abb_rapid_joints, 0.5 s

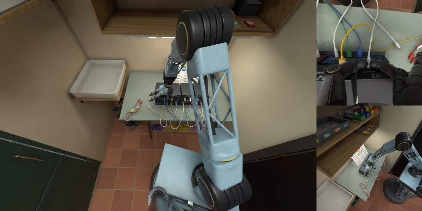R joints -36 41 -7 109 19 32 -91, 591 340 103, -4 8 -100, -27 96 9, 3, tips 0 -16 158, 30 125 157, 0 11 160, -30 125 157. Torso joints 601. Base. Camera 7 223 900, 53 16 -83, 28 -96 0
MoveAbsJ [-35.6,40.6,-6.7,108.9,18.5,31.9,-91.0], vmax, fine, tool0;
g_MoveTo 3.4;
Set_thumb [0.0,-15.9,157.7];
Set_index [30.3,124.5,157.1];
Set_middle [0.0,10.8,159.8];
Set_ring [-30.3,124.6,157.1];
Set_torso [601.2];
Set_base [0.0,0.0,0.0];

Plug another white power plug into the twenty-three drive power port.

MoveAbsJ [-35.5,40.8,-6.7,108.8,18.5,32.0,-90.9], vmax, fine, tool0;
g_MoveTo 14.2;
Set_thumb [0.0,-23.3,157.5];
Set_index [30.3,124.6,157.2];
Set_middle [0.0,18.9,159.8];
Set_ring [-30.3,124.0,157.5];
Set_base [-0.2,0.0,0.0];
